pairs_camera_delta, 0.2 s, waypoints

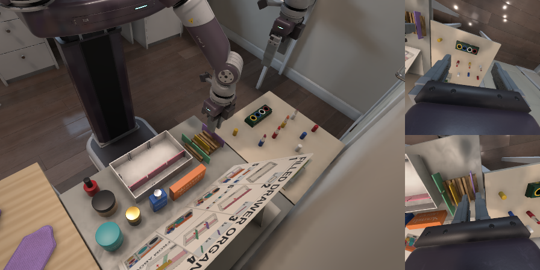R 38 -30 744, -12 60 79, 72 -50 49, 17. L 230 -253 732, -11 60 79, 64 -56 52, 94. Base. Camera 645, 12 -60 -79

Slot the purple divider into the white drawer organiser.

R: position x=+3 y=-3 z=+3 rotation rx=+0.0 ry=-0.6 rz=-1.4 | L: position x=+0 y=+0 z=+0 | base forward=+0 left=+0 turn_left=+0.0
